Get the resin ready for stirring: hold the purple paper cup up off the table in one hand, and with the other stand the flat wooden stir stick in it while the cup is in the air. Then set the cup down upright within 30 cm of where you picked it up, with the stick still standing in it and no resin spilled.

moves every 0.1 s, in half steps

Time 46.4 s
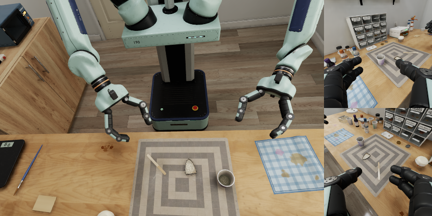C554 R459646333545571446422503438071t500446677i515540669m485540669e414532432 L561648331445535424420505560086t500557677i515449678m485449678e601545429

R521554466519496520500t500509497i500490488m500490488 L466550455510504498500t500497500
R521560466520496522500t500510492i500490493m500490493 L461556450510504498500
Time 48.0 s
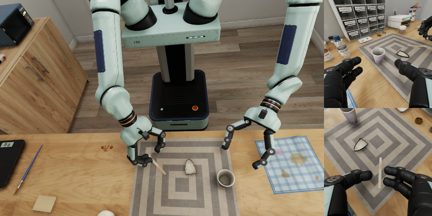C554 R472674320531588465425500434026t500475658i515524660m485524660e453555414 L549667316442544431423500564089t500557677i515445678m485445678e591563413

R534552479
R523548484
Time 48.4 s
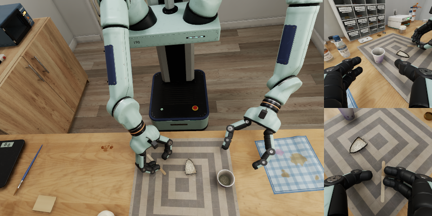C554 R476683317531588465425500434026t500475658i515523660m485523660e456565410 L549667316442544431423500564089t500557677i515445678m485445678e591563413

R502520500
R500516500
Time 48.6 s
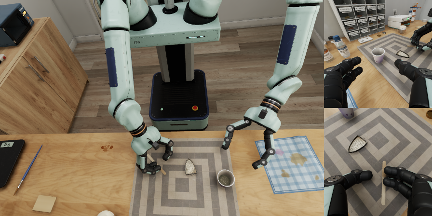C554 R476684316531588465425500434026t500475658i515523660m485523659e456567410 L549667316442544431423500564089t500557677i515445678m485445678e591563413

R498510500m500500501
Rm500501502
hold
Rm500502503
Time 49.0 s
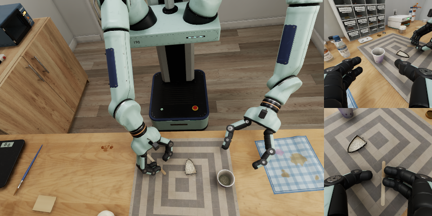C554 R476685316531588464425500434025t500475659i515523660m485522658e456567410 L549667316442544431423500564089t500557677i515445678m485445678e591563413

hold
R497508513m500503503
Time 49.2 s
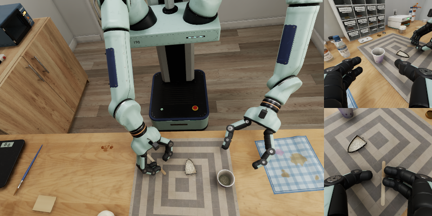C554 R476685316531588464425499434025t500475659i515523660m485522659e456567410 L549667316442544431423500564089t500557677i515445678m485445678e591563413

R496508526m500503503
R492508541m500504504
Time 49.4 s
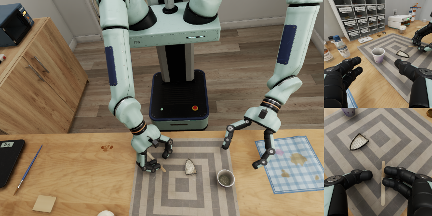C554 R476685318531588464425499434025t500475659i515523660m485522658e455565410 L549667316442544431423500564089t500557677i515445678m485445678e591563413

R491508554
R490508552
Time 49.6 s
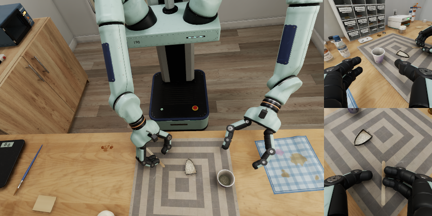C554 R475685323531588464425499434025t500475659i515523660m485522659e452561411 L549667316442544431423500564089t500557677i515445678m485445678e591563413

R494508541m500504504
R496500524
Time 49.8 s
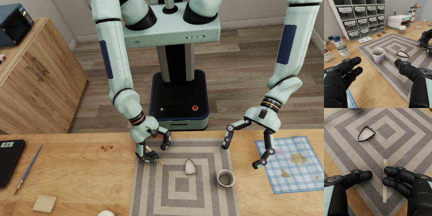C554 R474684328531588464425499434025t500475658i515523660m485522659e450558412 L549667316442544431423500564089t500557677i515445678m485445678e591563413

R498490511m500505504
R500476500509500504500
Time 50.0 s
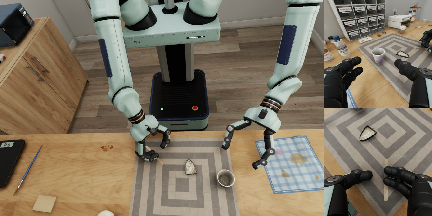C554 R474683329531589465425500434027t500475658i515523660m485526662e449556413 L549667316442544431423500564089t500557677i515445678m485445678e591563413

R499460494518500514500m500501501e576496514
R500456490524500521500m500498498e588512513
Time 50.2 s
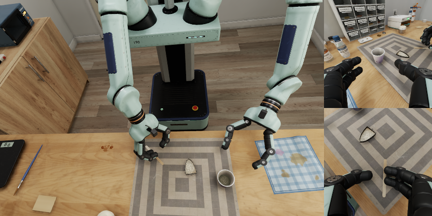C554 R474679328525592472425500434027t500475658i515523660m485526663e457556414 L549667316442544431423500564089t500557677i515445678m485445678e591563413

R495464487524500523500m500497497
R490478486522500521500 L498500500
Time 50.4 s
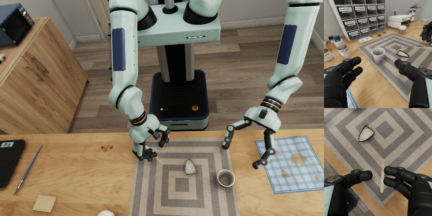C554 R473676327518596480425500434026t500475658i515523660m485524661e464559415 L549667316442544431423500564089t500557677i515445678m485445678e591563413

R490486486519500518500
R494494491513500511500
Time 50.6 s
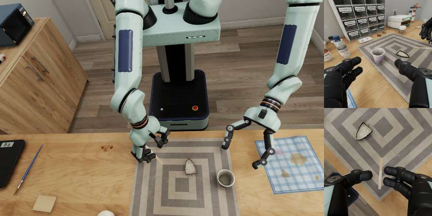C554 R472674326512598486425500434026t500475658i515523660m485524660e468563414 L549667316442544431423500564089t500557677i515445678m485445678e591562413

R497498495
hold
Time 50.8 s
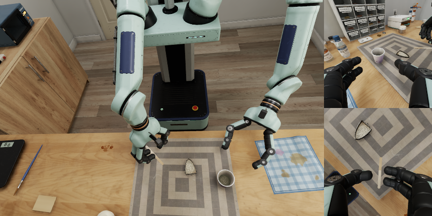C554 R472675325512599487425500434026t500475658i515523660m485524660e469566414 L549667316442544431423500564089t500557677i515445678m485445678e591562413

hold
hold
R505506486505502505500t500502500i500498500m500498500 L492514492497500503500t500498500i500502500m500502500
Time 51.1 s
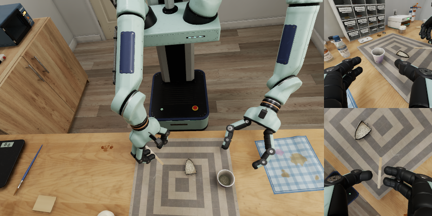C554 R472674325512599487425500434026t500475658i515523660m485524660e469566414 L549667316442544431423500564089t500557677i515445678m485445678e591563413

R508512475511502510500i500499500 L484528483493500506500t500494500i500506500m500506500
R508526475514500513500t500499500i500500501m500499500 L474538471491500506500t500491500i500509500m500509500
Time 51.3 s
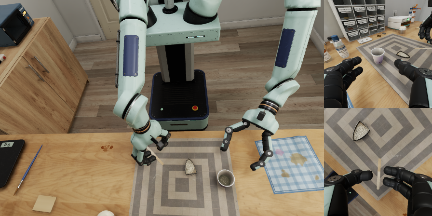C554 R473675323508599491424500434024t500477658i515522660m485523660e469573411 L547670314441541430423500564086t500555677i515447678m485447678e591567411

R504536484514500513500t500499500i500500501 L465536459491498506500t500495500i500505500m500505500
R505538495511500510500t500505497i500496498m500496498 L460530456491498506500t500495500i500505500m500505500
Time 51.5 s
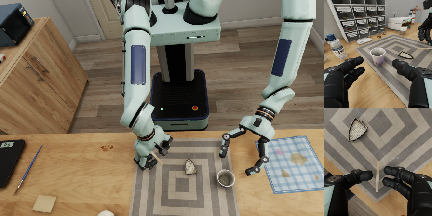C554 R473679321503600496425500434025t500476658i515523660m485522660e468583409 L544673310441537429423500564075t500550677i515452678m485452678e590573408

R501536498t500501500i500499500m500499500 L460526456
R501528498500500502500t500505498i500496498m500496498 L468520463t500488499i500509499m500509499
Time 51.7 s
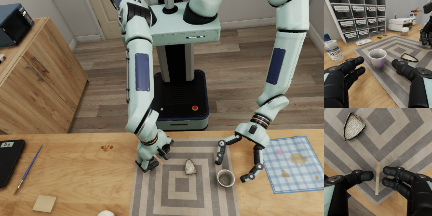C554 R473683321501600498425500434019t500479657i515521659m485520659e467589408 L540676305440535428423500564072t500548677i515454678m485454678e587579406

R500522500t500499502i500500501m500500501 L474512471t500499500i500501500m500501500
R500518500t500501500i500498500m500498500 L482510478t500501500
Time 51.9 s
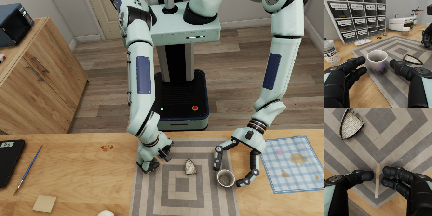C554 R473685321500600498425499434018t500480657i515520659m485519659e467591407 L537678302440535428423500564062t500542676i515458678m485458678e585582404

R500516500t500498501i500501501m500501501 L488508484
R500512500 L492504492i500499500m500499500
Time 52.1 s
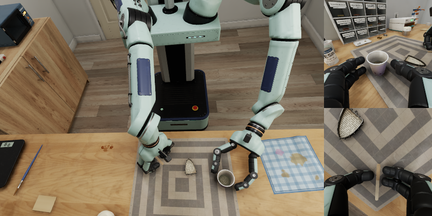C554 R473687321500600498424499434018t500479658i515520660m485519659e467593407 L535679300440535428423500564068t500546677i515455678m485455678e583584403

Rt500499501 L497500497
Rm500502501
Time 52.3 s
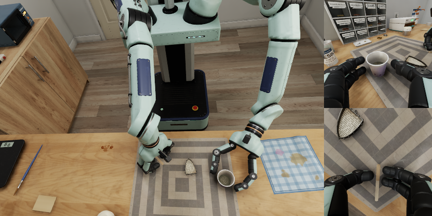C554 R473687321500600498425499434018t500479658i515520660m485519659e467593407 L535679299440535428423500564069t500546677i515455678m485455678e583584403

hold
Rm500502502
Rt500498502 L500500498t500498500i500502500m500502500
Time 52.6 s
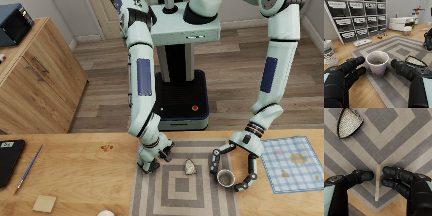C554 R473687321500600498425499434018t500479658i515520660m485519659e467593407 L535679299440535428423500564068t500546677i515455678m485455678e583584403

Ri500502501 L497500497499500502500t500495500i500505500m500505500
Rm500503502 L497500495499502502500i500505500m500505500
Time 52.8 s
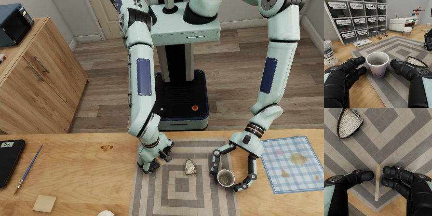C554 R473687321500600498424499434019t500479658i515520660m485519659e467593407 L535679299440534428423500564063t500543677i515458678m485458678e583585403

Ri500501501 L497502497t500495500i500505500m500505500
Rt500498502 Lt500495500i500505500m500505500
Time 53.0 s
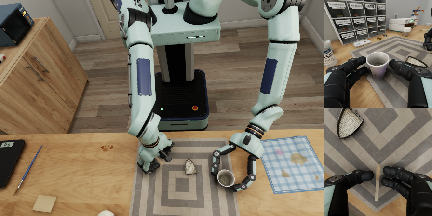C554 R473687321500600498424499434019t500479658i515521660m485520660e467592407 L534679299439534428423500564059t500541677i515460678m485460678e583586403

Lt500495500i500505500m500505500
Rm500503502 Lt500495500i500506500m500506500
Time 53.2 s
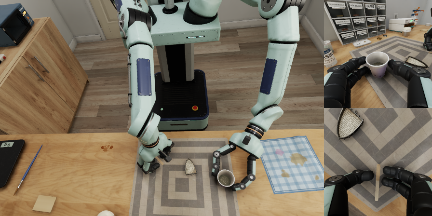C554 R473687321500600498424499434019t500479658i515521660m485520660e467592407 L534679299439534428423500564052t500538677i515463678m485463678e583586403

Rm500503502 Lt500495500i500506500m500506500
Rt500497502 Lt500495500i500506500m500506500
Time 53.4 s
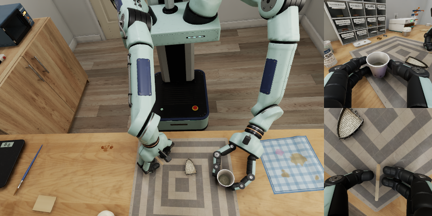C554 R473687321500600498424499434019t500479658i515521660m485520660e467592407 L534679299439534428423500564047t500536677i515466679m485467678e583586403

Rm500504502 Lt500499500i500501500m500506500
Rt500502501i500496500m500498501 Lt500501500m500506500
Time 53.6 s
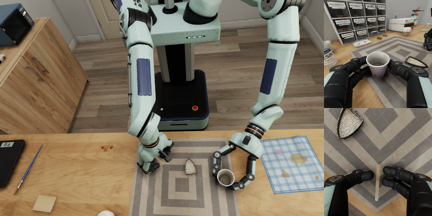C554 R473687321500600498424499434020t500478659i515521660m485520660e467592407 L534679299439534428423500564045t500535677i515467679m485469679e583586403

Rt500504500i500495500m500495500 Lt500497499i500503499m500501499
Rt500505500i500495500 Lt500495499
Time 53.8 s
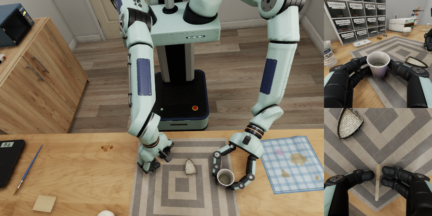C554 R473687321500600498425499434014t500481658i515517660m485518660e467592407 L534679299439534428423500564044t500535677i515467678m485470678e583586403

Rt500504500i500495500m500495500 Lm500500499
Rt500503500i500495500m500495500
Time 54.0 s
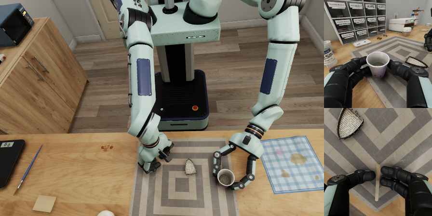C554 R473687321500600498425499434009t500483658i515515660m485515660e467593407 L534679299439534428423500564043t500534677i515467678m485469678e583586403

Rt500503500i500495500 Lm500502500
Rt500503500i500495500m500496500
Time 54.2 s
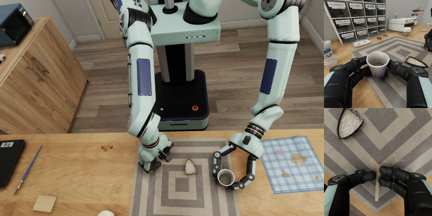C554 R473687321500600498425499434005t500485658i515512660m485512659e467593407 L534679299439534428423500564043t500534677i515467678m485469678e583586403

Rt500503500i500495500m500496500
Rt500503501i500496500m500496501
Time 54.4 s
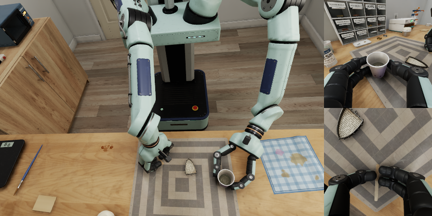C554 R473687321500600498425499434003t500485658i515510660m485511660e467592407 L534679299439534428423500564043t500534677i515467678m485469678e583586403

Rt500499501i500499500m500501501
Rt500501499i500498499m500500499
Rt500502498i500498498m500499498
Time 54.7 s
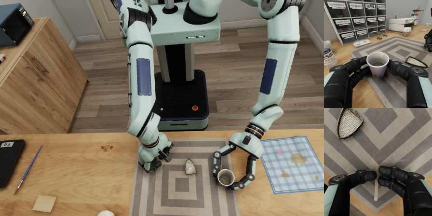C554 R473687321500600498425499434003t500485659i515510661m485511660e467592407 L534679299439534428423500564042t500533677i515468678m485470678e583586403

Ri500497498m500498499
Ri500497499
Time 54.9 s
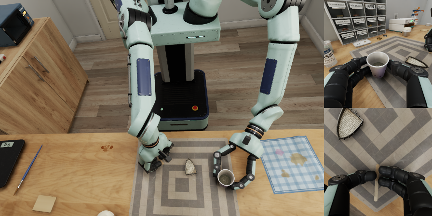C554 R473687321501600498425499434003t500485658i515510660m485511659e467592407 L534679299439534428423500564042t500533677i515468678m485470678e583586403

hold
hold
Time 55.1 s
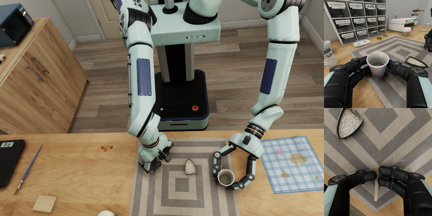C554 R473687321501600498425499434003t500485658i515510660m485511659e467592407 L534679299439534428423500564042t500533677i515468678m485470678e583586403

R499498502 L500494500
R499490502 L500490500
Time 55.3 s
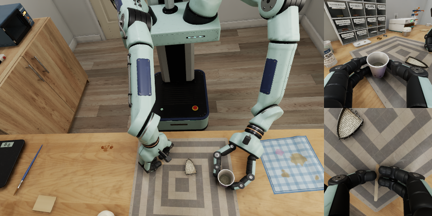C554 R473687321501600498424499434003t500485658i515510660m485510660e467592407 L534679299439534428423500564042t500533677i515468678m485470678e583585403

R500480500 L500484500
R500474500t500503499 L498480500
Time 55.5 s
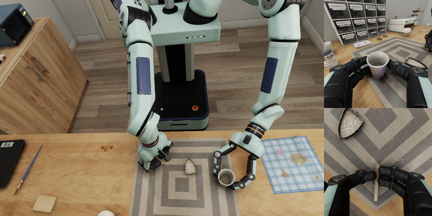C554 R473685321501600498424499434003t500485658i515510660m485510660e467591408 L534677299439534428423500564042t500533677i515468678m485470678e583584403

R500462500 L498472500
R502450500497498497500 L496466501
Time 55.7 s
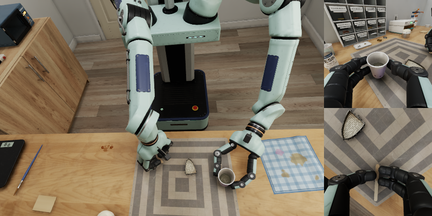C554 R473683321500600498424499434003t500485658i515510660m485510660e467588408 L534675299439534428423500564042t500533677i515468678m485470678e583582404

R508430498491496488500 L495464503500502500500
R512416497487494481500 L495466503500506500500
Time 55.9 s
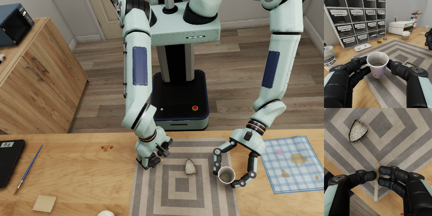C554 R474675321504600495425500433003t500485659i515510660m485510660e468580409 L534671299439534428424500565042t500533677i515468678m485470678e583578404

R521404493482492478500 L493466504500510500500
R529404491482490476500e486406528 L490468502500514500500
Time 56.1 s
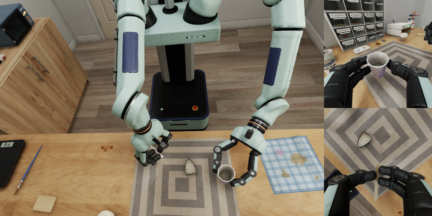C554 R476665320513599489427502431003t500485659i515510660m485510660e467569412 L533667299437534430426500567042t500533677i515468678m485470678e583576405

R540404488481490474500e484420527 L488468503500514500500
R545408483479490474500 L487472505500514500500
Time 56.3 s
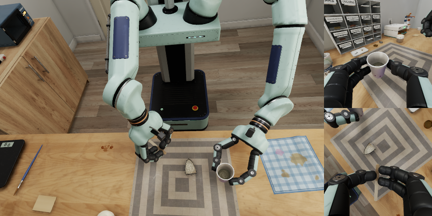C554 R480655318522596483430503428003t500485659i515510660m485510660e465560415 L532664300433534434429500571042t500533677i515468678m485470678e582574405

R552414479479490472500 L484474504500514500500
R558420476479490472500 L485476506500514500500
